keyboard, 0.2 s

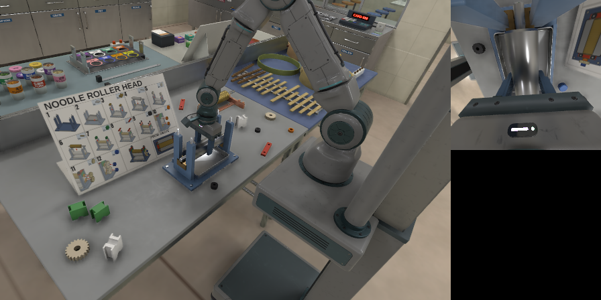R -2 639 789, 0 100 -1, -75 0 66, 50. Base. Camera 717, 8 63 77, 99 -12 0

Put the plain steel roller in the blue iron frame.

> f8 x10
